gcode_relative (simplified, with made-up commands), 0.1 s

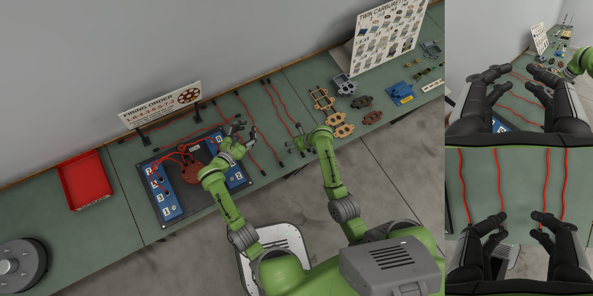R 563 -103 124, 25 13 -96, 32 -95 -4, 40, tips 18 -28 147, 18 28 147, -18 28 147, -18 -28 147. L 571 161 411, 68 -68 -26, -71 -71 0, 22, tips 19 19 146, 18 -19 146, -18 -19 147, -18 19 147. Base. Camera 204 360 1354, 31 -9 -95, -20 -98 3

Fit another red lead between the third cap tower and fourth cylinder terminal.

T1 G91 G1 X-0.6 Y-14.8 Z-6.0 A-1.6 B3.1 C-0.7 S39.6
